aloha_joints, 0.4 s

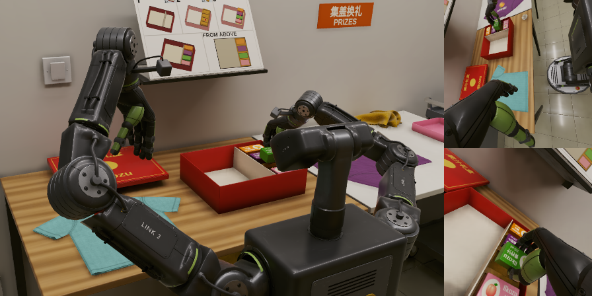R joints 102 50 -77 83 74 -77 34, 605 -286 123, 9 5 -99, 100 1 9, 43, tips 14 17 124, 21 75 126, 4 75 125, -13 75 122, -28 71 109. L joints 160 47 -111 79 137 -116 -15, 306 290 325, -24 33 -91, -52 75 41, 96, tips 15 12 123, 21 -106 124, 4 -106 125, -13 -107 122, -28 -104 102. Torso joints 241. Base. Camera -628 614 731, 80 -46 -37, -48 -87 4
[2.787, 0.821, -1.944, 1.382, 2.397, -2.027, -0.254, 1.00, 0.015, 0.012, 0.123, 0.021, -0.106, 0.124, 0.004, -0.106, 0.125, -0.013, -0.107, 0.122, -0.028, -0.104, 0.102, 1.784, 0.873, -1.338, 1.455, 1.295, -1.337, 0.589, 0.44, 0.014, 0.017, 0.124, 0.021, 0.075, 0.126, 0.004, 0.075, 0.125, -0.013, 0.075, 0.122, -0.028, 0.071, 0.109, 0.241, 0.000, 0.000, 0.000]

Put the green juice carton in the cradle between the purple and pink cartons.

[2.788, 0.822, -1.944, 1.382, 2.397, -2.027, -0.253, 1.00, 0.015, 0.012, 0.123, 0.021, -0.106, 0.124, 0.004, -0.106, 0.125, -0.013, -0.107, 0.122, -0.028, -0.104, 0.102, 1.777, 0.877, -1.339, 1.459, 1.290, -1.330, 0.589, 0.29, 0.015, 0.026, 0.123, 0.021, 0.070, 0.125, 0.004, 0.072, 0.125, -0.012, 0.074, 0.122, -0.028, 0.072, 0.109, 0.242, 0.000, 0.000, 0.000]
